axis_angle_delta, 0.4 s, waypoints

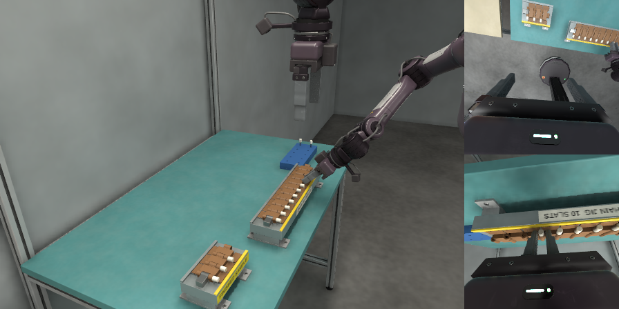R 523 -188 81, 70 -5 -71, 7 100 0, 16. L 438 265 481, 0 0 -100, 0 -100 0, 110. Base. Camera 293 945 684, 38 -83 -41, -92 -40 -3

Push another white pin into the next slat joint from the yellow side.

right position: -0.1 0.0 0.2; rotation: 0.04 -0.95 0.32 0.6; gripper: 2.7
left position: 0.0 0.0 0.0; rotation: -0.07 -1.00 -0.01 0.1
base: 0.0 0.0 0.0
